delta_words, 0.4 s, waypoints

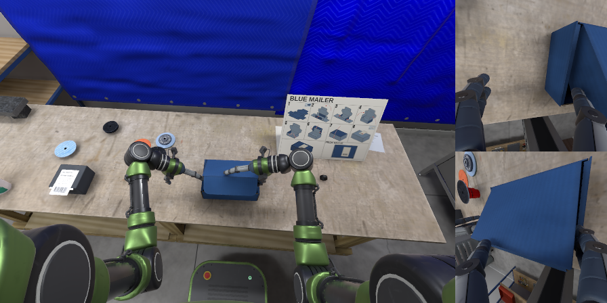R 63 742 356, -49 86 9, 87 50 -2, 126, tips 0 -75 145, 12 74 147, -12 73 147. L -177 797 374, 25 97 5, 97 -24 -8, 126, tips 0 76 145, 12 -74 146, -12 -74 147. Base. Head 3 57. Camera 1792, 0 84 54, 100 0 0

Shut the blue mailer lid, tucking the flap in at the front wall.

R right 8 up 14 near 40 tipaway 0t500500500i500498501m500500501 L up 56 away 29 cw 2 tipright 2t500501500i500500500m500500500 B500500500
